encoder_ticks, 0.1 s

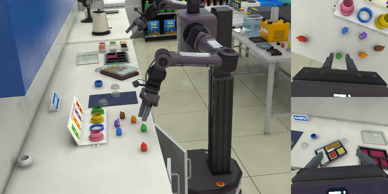R joints 82 122 -58 143 -55 5 -73, 403 -369 1109, 75 8 -66, 21 -97 11, 110. L joints 112 108 -107 112 -75 -12 -72, 389 532 935, 37 11 -92, 29 -96 0, 39. Torso joints 699. Base. Camera 450 2042 1664, -5 -92 -39, -100 8 -6
2982,3433,1389,3679,1420,2104,1223,110,3327,3282,833,3317,1191,1906,1225,39,699,0,0,2048

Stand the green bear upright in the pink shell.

2983,3435,1390,3680,1419,2106,1223,110,3309,3282,843,3318,1200,1910,1226,39,699,0,0,2048
